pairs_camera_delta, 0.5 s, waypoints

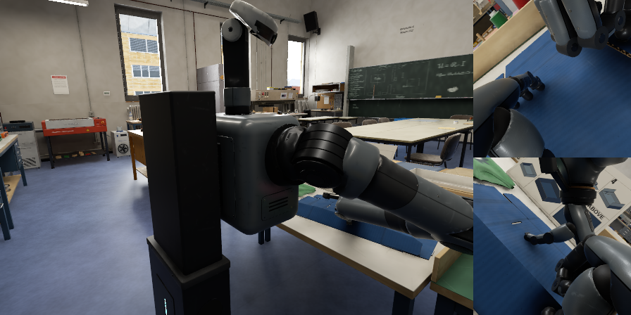R 439 233 988, 13 90 42, 48 -43 77, 1, tips 17 22 108, 24 36 72, 6 44 75, -13 40 67. L 506 252 1082, 4 98 21, -70 -13 71, 96, tips 17 37 106, 32 -130 106, 6 -131 107, -21 -131 104. Base. Camera 1292, -2 -98 -22

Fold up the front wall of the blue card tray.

R: position x=+13 y=+15 z=+17 rotation rx=+0.1 ry=+0.0 rz=+0.0 grip=-1 thumb thumb_x=-1 thumb_y=+1 thumb_z=+0 index index_x=+0 index_y=+0 index_z=-1 middle middle_x=+0 middle_y=+0 middle_z=+0 ring ring_x=+0 ring_y=+0 ring_z=-1 | L: position x=-2 y=+11 z=+3 rotation rx=+0.3 ry=-0.2 rz=+1.3 thumb thumb_x=+0 thumb_y=-2 thumb_z=+2 index index_x=+0 index_y=+0 index_z=+0 middle middle_x=+0 middle_y=+10 middle_z=+6 ring ring_x=+0 ring_y=+0 ring_z=+0 | base forward=+0 left=+0 turn_left=+0.0
